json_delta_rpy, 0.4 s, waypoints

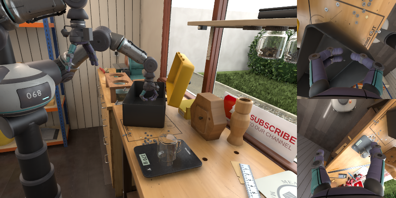R 324 23 357, 0 0 -100, 0 100 0, 83, tips 0 -50 96, 8 49 97, -8 49 97. L 372 353 142, 0 1 -100, -58 -82 0, 13, tips 0 13 83, 8 -11 85, -8 -11 84. Camera 722 -346 462, -42 83 -37, 89 46 3

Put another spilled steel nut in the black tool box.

{"right": {"position": {"x": -0.3, "y": 0.1, "z": 0.0}}, "left": {"position": {"x": 47.5, "y": -55.6, "z": -39.2}, "rotation": {"roll": -0.6, "pitch": 0.0, "yaw": 7.3}, "grip": 0.16, "thumb": {"thumb_x": 0.0, "thumb_y": -0.3, "thumb_z": 1.1}, "index": {"index_x": 0.0, "index_y": -0.1, "index_z": -0.1}, "middle": {"middle_x": 0.0, "middle_y": -0.4, "middle_z": 1.0}}}
